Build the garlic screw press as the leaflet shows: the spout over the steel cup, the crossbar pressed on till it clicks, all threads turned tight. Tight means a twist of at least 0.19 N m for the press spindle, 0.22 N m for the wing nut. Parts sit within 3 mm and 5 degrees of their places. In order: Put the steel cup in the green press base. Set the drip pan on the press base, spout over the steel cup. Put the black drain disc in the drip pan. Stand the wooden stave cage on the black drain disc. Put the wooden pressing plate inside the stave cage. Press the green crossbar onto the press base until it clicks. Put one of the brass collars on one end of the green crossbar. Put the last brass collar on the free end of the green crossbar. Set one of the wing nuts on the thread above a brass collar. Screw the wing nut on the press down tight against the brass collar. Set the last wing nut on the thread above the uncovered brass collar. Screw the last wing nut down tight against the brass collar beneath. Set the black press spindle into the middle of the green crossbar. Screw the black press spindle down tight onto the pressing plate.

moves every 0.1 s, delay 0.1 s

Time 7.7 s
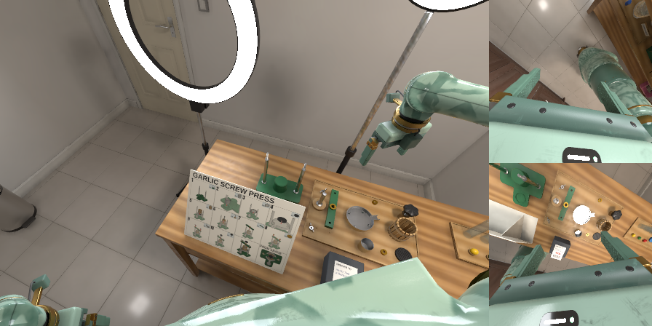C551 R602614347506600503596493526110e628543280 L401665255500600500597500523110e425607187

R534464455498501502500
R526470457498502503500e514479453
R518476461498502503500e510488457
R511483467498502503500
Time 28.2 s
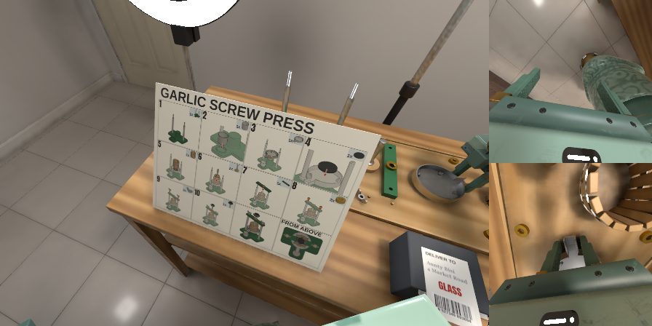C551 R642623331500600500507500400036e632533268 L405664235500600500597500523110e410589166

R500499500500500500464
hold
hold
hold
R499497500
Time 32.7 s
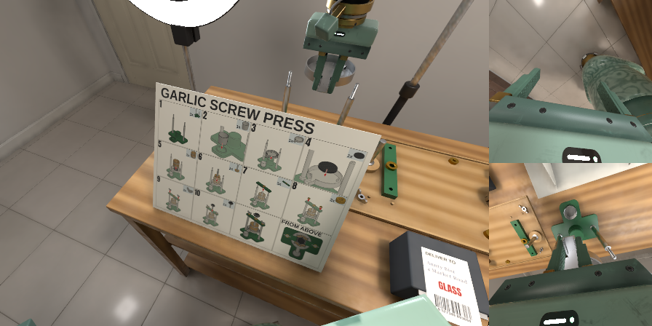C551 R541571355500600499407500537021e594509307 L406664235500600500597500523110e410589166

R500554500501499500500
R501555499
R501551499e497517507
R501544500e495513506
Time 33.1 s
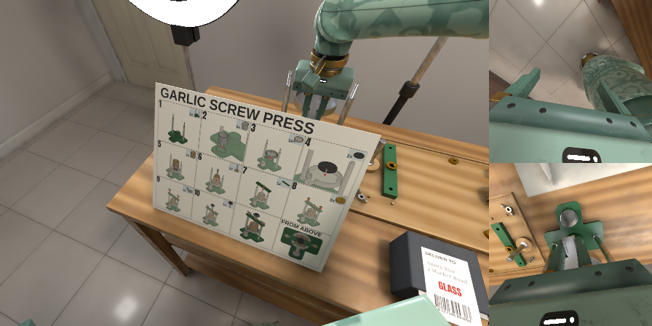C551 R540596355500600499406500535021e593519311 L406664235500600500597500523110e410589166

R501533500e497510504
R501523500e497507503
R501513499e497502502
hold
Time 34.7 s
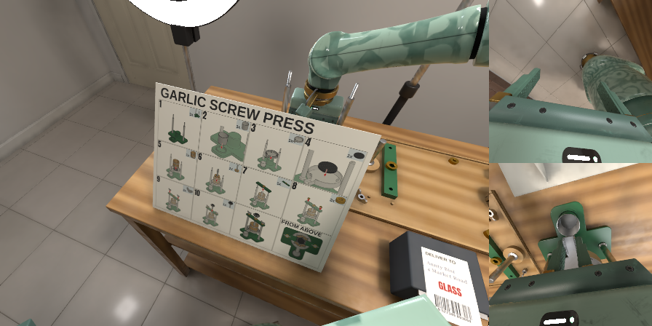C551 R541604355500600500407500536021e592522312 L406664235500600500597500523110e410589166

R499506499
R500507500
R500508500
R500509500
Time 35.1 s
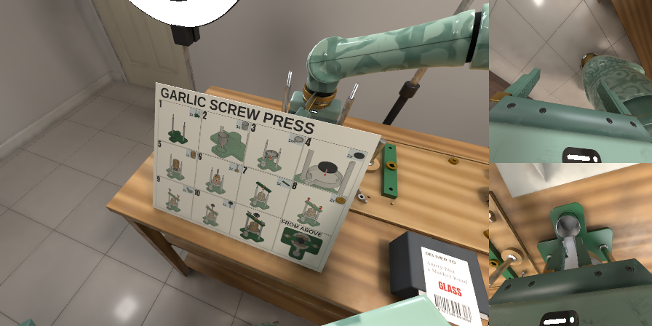C551 R540607355500600500407500536021e591524313 L406664235500600500597500523110e410589166

R500508499
hold
hold
hold
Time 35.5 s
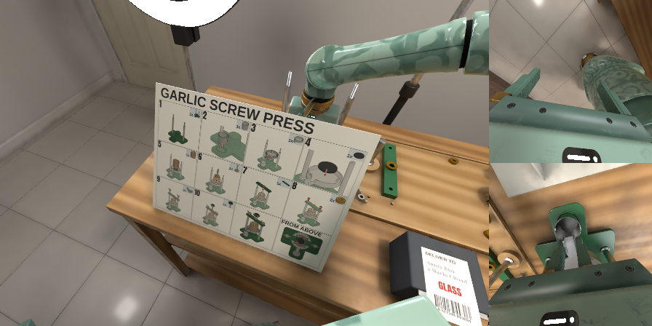C551 R540610355500600500407500536021e591524313 L406664235500600500597500523110e410589166

R500500500499500500540
R500500500500500500540
R500500500500500500537
hold
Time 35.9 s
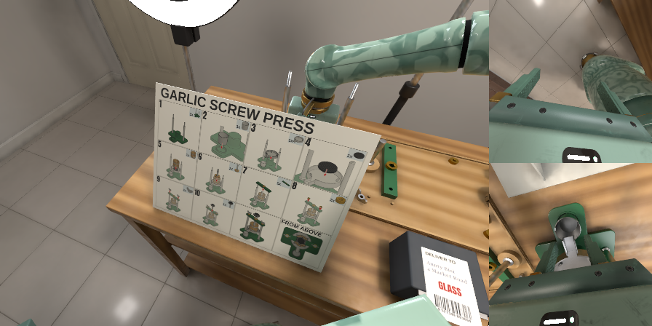C551 R540610355500600500407500536069e591525313 L406664235500600500597500523110e410589166

hold
hold
R500497499
R501485499
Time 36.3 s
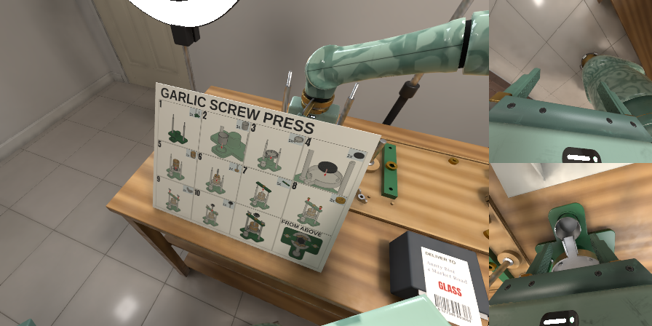C551 R540609355500600500407500536072e591524313 L406664235500600500597500523110e410589166

R503473498
R510468495500501500500
R519471490500503500500
R531480484500504500500
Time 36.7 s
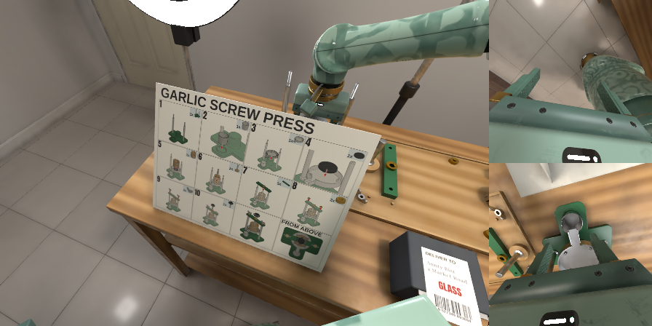C551 R545598353500600500407500538072e596518309 L406664235500600500597500523110e410589166

R540489479500505500500
R546496476499506500500e539499469
R549500474499506500500
R549502474499506500500
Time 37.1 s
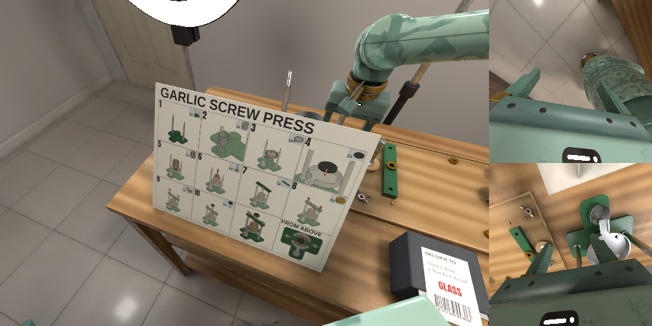C551 R563595343499600500411499545072e613517296 L406664235500600500597500523110e410589166

R549503474500506499500
R549503474500506499500
R549504474499506499500
R549504474499506499500
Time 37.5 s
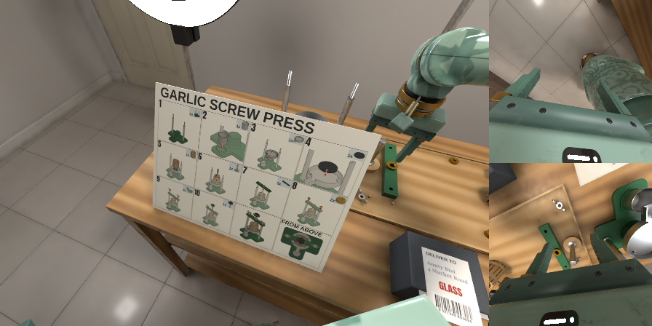C551 R583596332499600500415499552072e628528277 L406664235500600500597500523110e410589166

R549504475500506499500
R550504475500506499500e513552452
R549504474499506499500
R550503474499506499500
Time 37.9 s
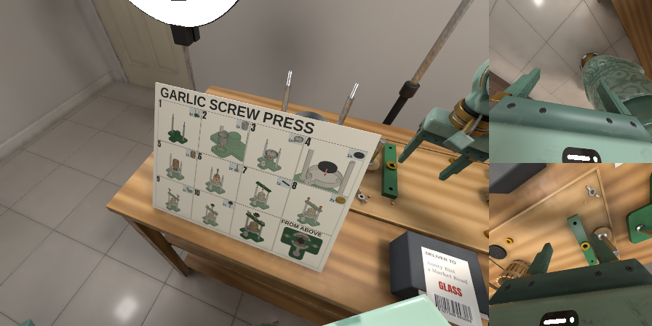C551 R606598320499600500420499560072e634550257 L406664235500600500597500523110e410589166

R550503474499506499500e499528460
R551504474499506499500e497521464
R551503474499506499500e496517467
R551503474500506499500
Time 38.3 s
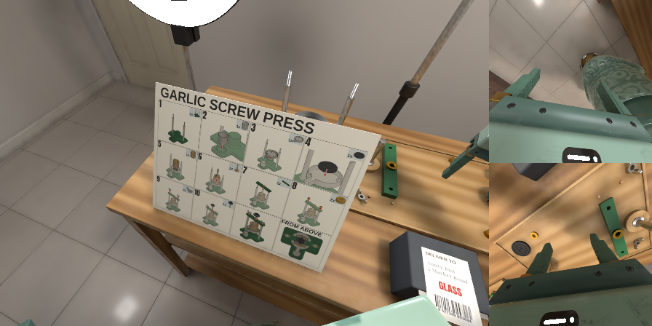C551 R624599311499600500425499566072e633560241 L406664235500600500597500523110e410589166

R551503474500507499500
R550503474499507499500
R548503475499506499500
R544503477499505499500
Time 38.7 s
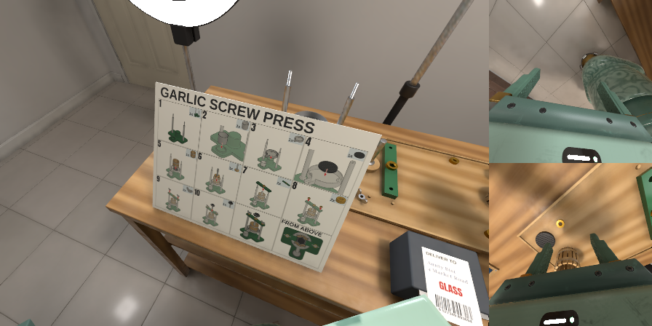C551 R644600300499600500431499573072e631565232 L406664235500600500597500523110e410589166

R537502480500504499500
R529501485500504499500
R522501489
R512500494
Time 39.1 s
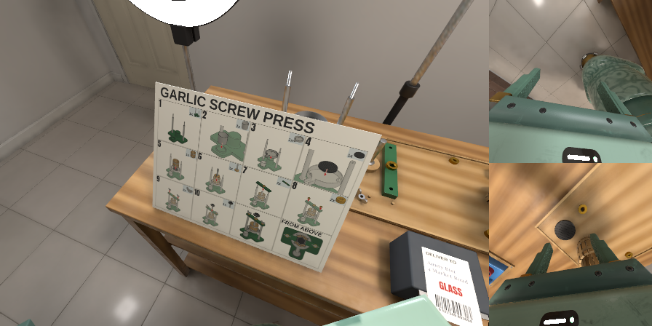C551 R656601293499600500435499576072e629567230 L406664235500600500597500523110e410589166

hold
hold
R500500500
R500502500500501500500
R501511499500505500500
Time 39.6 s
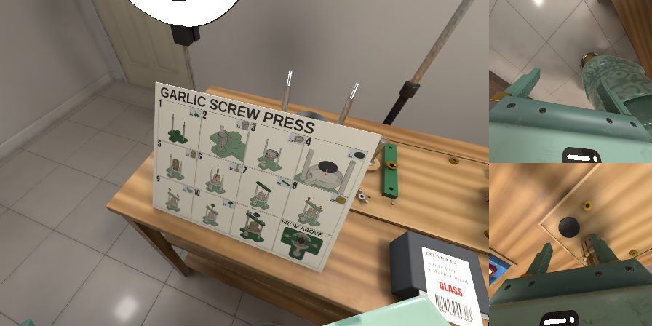C551 R657601293500600500435500576072e629568230 L406664235500600500597500523110e410589166

R501521498500508500500
R501530498500508500500
R501534499500505500500
R501533500
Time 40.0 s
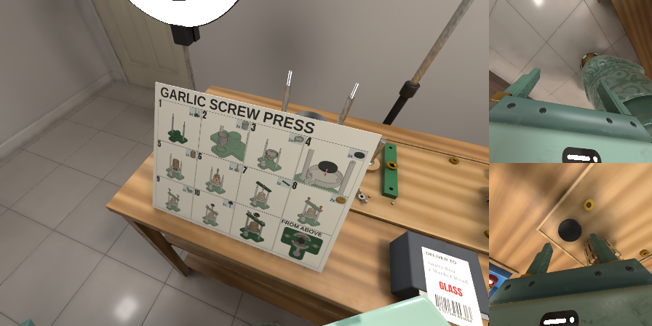C551 R658611292500600500443500582072e626575230 L406664235500600500597500523110e410589166

R500527500500501499500
R500521500
R500515500
R500508500
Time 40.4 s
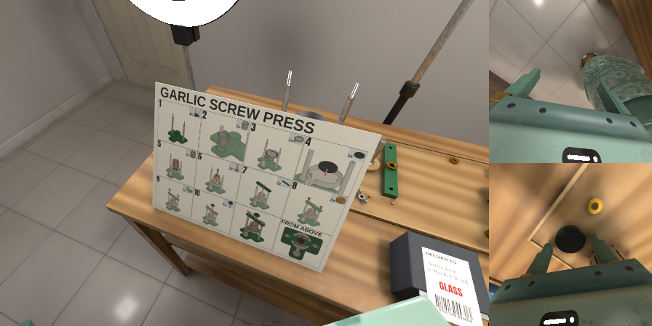C551 R658623292500600500444500583072e622581231 L406664235500600500597500523110e410589166

hold
hold
hold
R500500500500500500460
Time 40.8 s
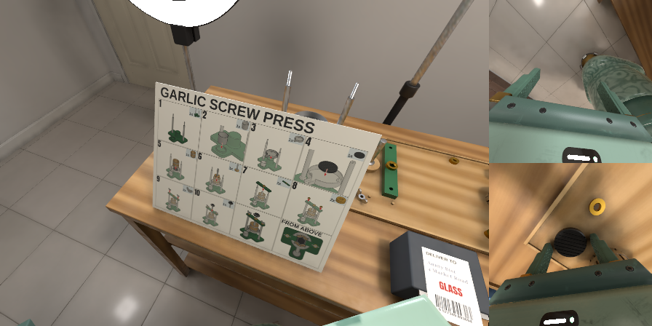C551 R658624292500600500444500583072e622581231 L406664235500600500597500523110e410589166

R500500500500500500460
R500499500500500500460
R500499500500500500490
R499493500500500500490
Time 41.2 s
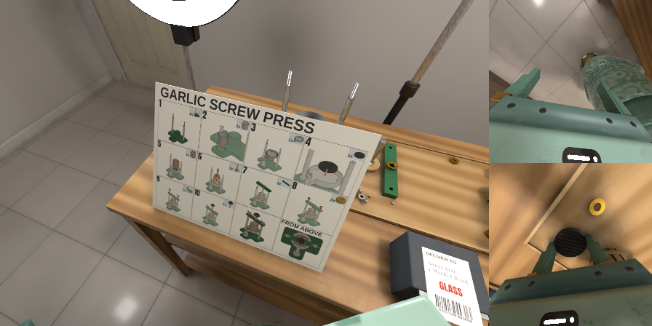C551 R658623292500600500444500583057e622581231 L406664235500600500597500523110e409589166

R497481501500501500490
R489473505500503500500
R477474511500507501500
R465479516500510501500
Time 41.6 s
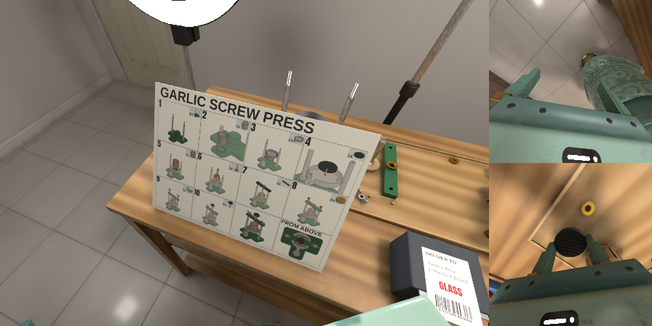C551 R651613296500600500450500587057e626575230 L406664235500600500597500523110e409589166

R456482521500513501500
R452485522500514501500
R451485523500514501500
R451484523500514501500e510480521
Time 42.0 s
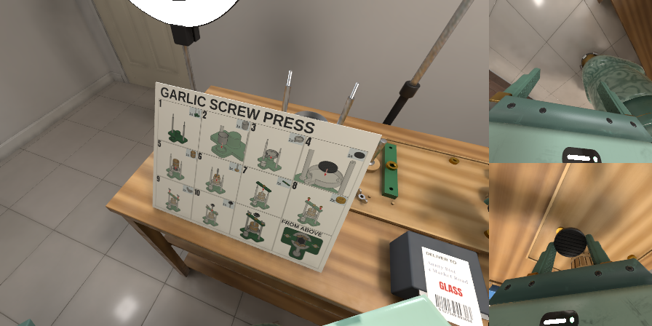C551 R632607305501600500468501595057e631565233 L406664235500600500597500523110e410589166

R452484523500515501500e510477525
R451484523500515501500e509475530
R451484523500515501500e508472533
R451483524501515501500
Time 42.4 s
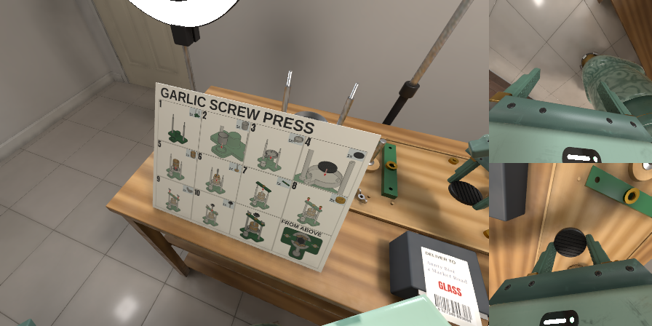C551 R614601314501600500486501599057e634555246 L405664235500600500597500523110e410589166

R451484524500514501500
R452484524500514501500
R452483524501515501500
R452483523501515501500
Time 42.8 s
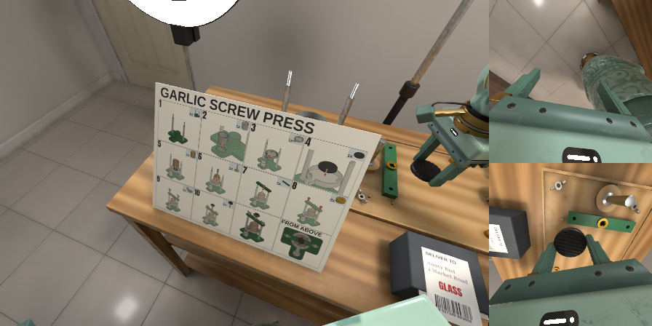C551 R594595324501600500508500600057e634541264 L406664235500600500597500523110e410589166

R452483523500515501500
R452483524500515501500
R452483525501514500500
R453483525501514500500e467469542
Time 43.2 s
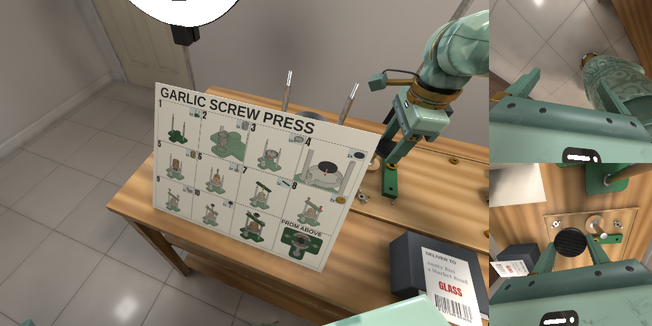C551 R574588334501600499528500596057e624524283 L406664235500600500597500523110e410589166

R453483527501515501500
R457484532501515501500
R461484537501515501500
R468490539501514501500
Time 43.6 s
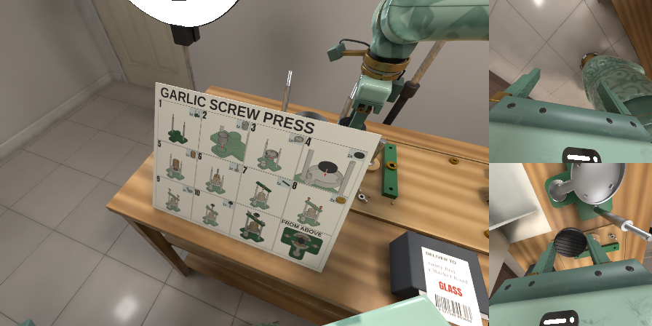C551 R554581349500600499550501586057e608513299 L406664235500600500597500523110e410589166

R477500538501512501500e466497525
R485514536501510500500e473510522
R490529536502510500500e474517522
R494536533502509500500
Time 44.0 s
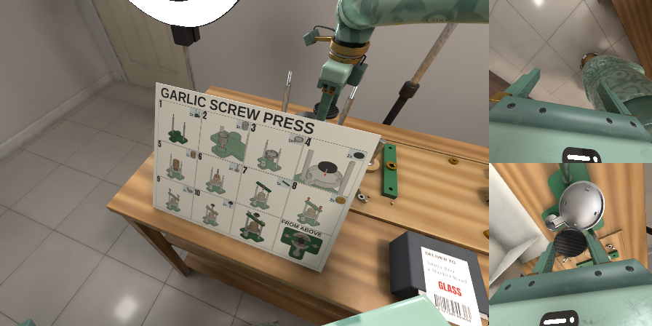C551 R548588362500600499562501579057e594516309 L406664235500600500597500523110e410589166

R497534527501507501500
R498529520501505501500
R499523514502503500500
R500515508
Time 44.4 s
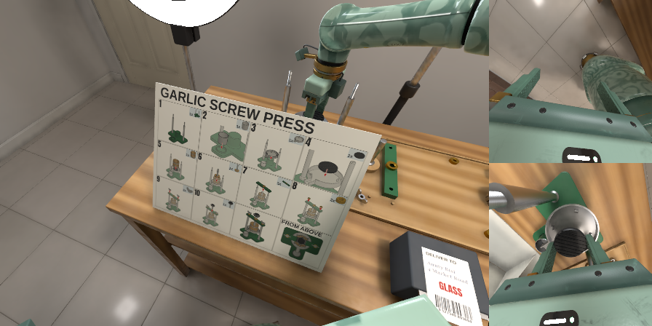C551 R547601370500600499568500574057e587523315 L406664235500600500597500523110e410589166

R501507503501501500500
hold
hold
hold
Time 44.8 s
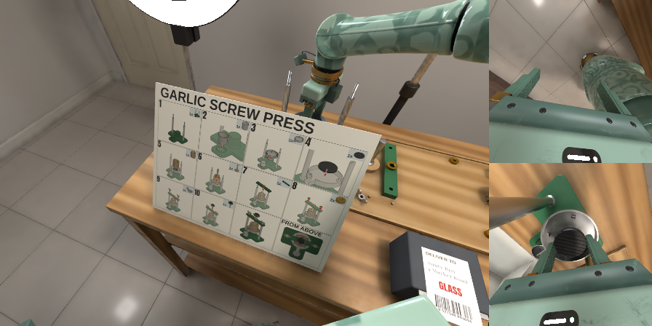C551 R547602371500600500568500573057e587524315 L406664235500600500597500523110e410589166

R499504500
R499508501
R499510500
R500509500
R501507500
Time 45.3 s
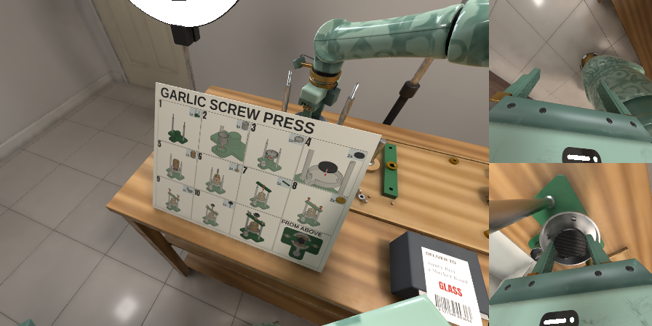C551 R547606371500600500568500573057e586526316 L406664235500600500597500523110e410589166

R501506500
R500504500
hold
hold
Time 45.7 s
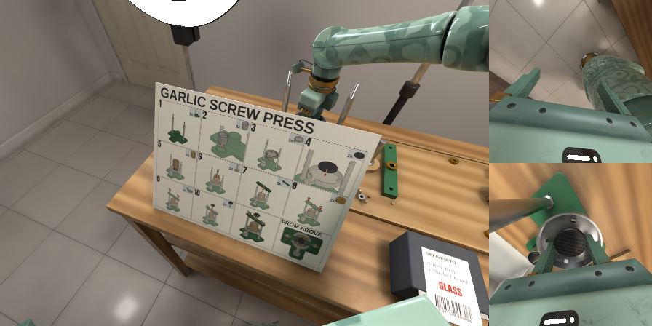C551 R547608371500600500568500573057e585527316 L406664235500600500597500523110e410589166

R500500499500500500511
hold
R500500500
hold
R501492500
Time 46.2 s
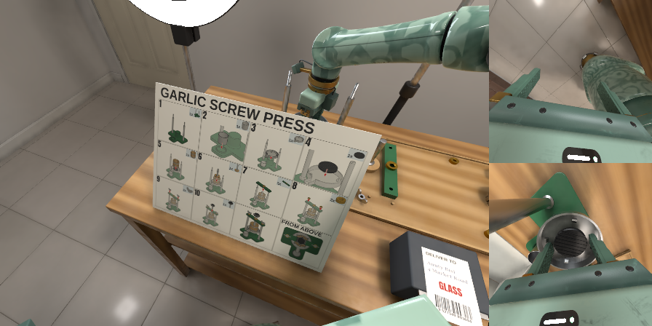C551 R547608371500600500568500573068e585527316 L406664235500600500597500523110e410589166

R501477499
R506463497
R514454494500501500500
R525453490500503500500
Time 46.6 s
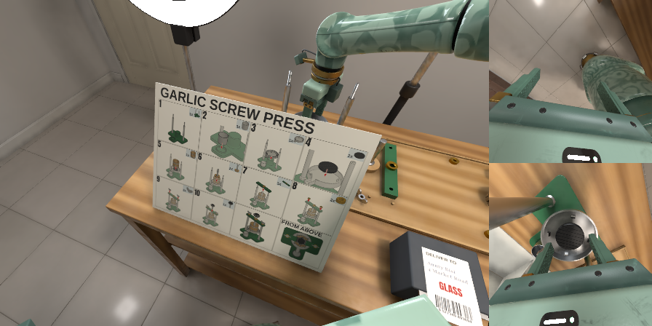C551 R549597370500600500568500573068e589519313 L406664235500600500597500523110e410589166

R533457487500504500500
R538462485499504500500
R542467484499504500500
R545477483500505499500
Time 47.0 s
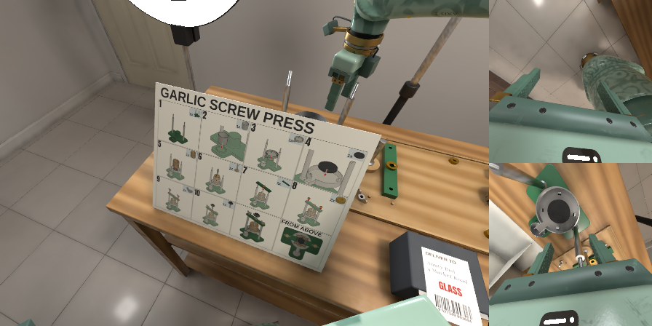C551 R562580365499600500572500569068e602512303 L406664235500600500597500523110e410589166

R547491481500505499500
R549502480499505500500
R550509480499506500500e533518472
R552512478499506500500e533522469
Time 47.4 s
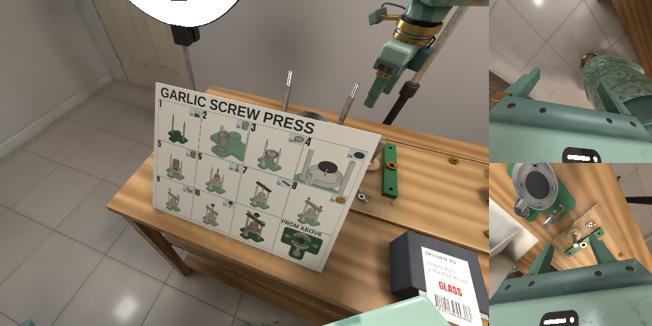C551 R582577357499600501577500564068e616515291 L406664235500600500597500523110e410589166

R552513477499506499500e530524468
R550513476500505499500e527527467
R549513475500505499500
R549513474500506500500
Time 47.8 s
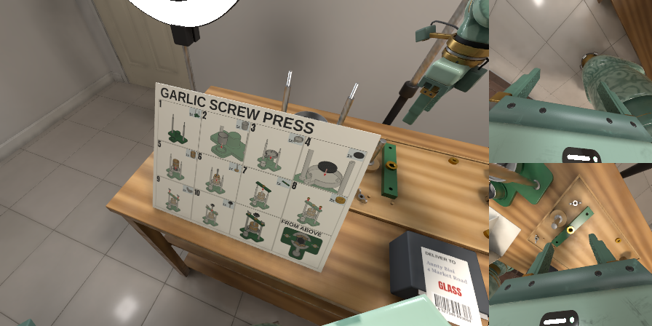C551 R604582347500600501582500558068e628527277 L406664235500600500597500523110e410589166

R549512474499506500500
R550513473499506499500
R549513473500506499500
R549513473500506499500e505533472
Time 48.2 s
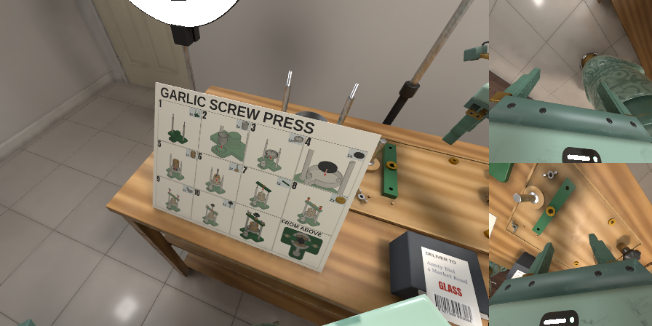C551 R624587336499600500586500550068e634543263 L406664235500600500597500523110e410589166

R550512473499505499500
R550512473499505499500
R549513473500506499500
R546512475500506499500
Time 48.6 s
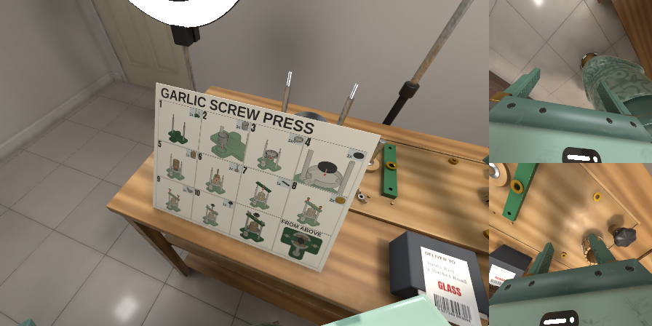C551 R644593325499600500590501544068e634554254 L405664235500600500597500523110e410589166

R541510478499505499500
R534508482499504499500
R526506486500503499500
R516503491
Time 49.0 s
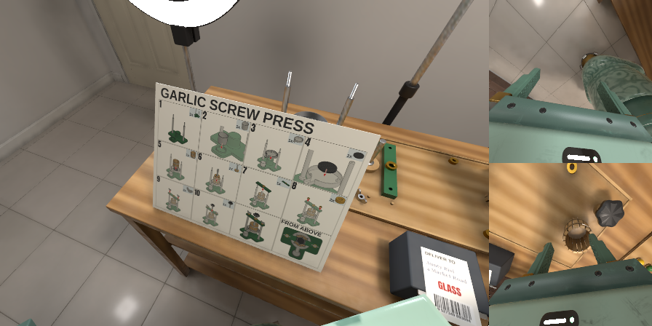C551 R660598316499600500593501537068e633558251 L405664235500600500597500523110e410589166

R507500496
hold
hold
hold
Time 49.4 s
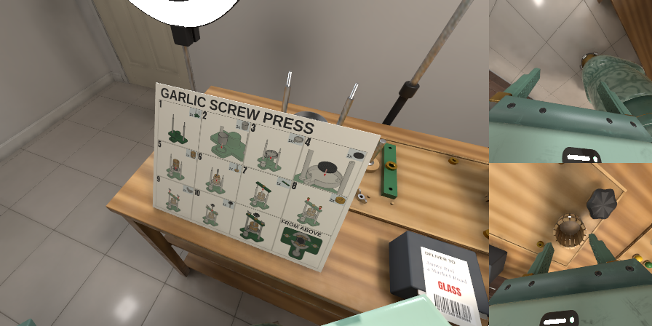C551 R662598315500600500593500537068e633559251 L405664235500600500597500523110e410589166

R500508500500500500522
R499517501
R499526501
R499529500
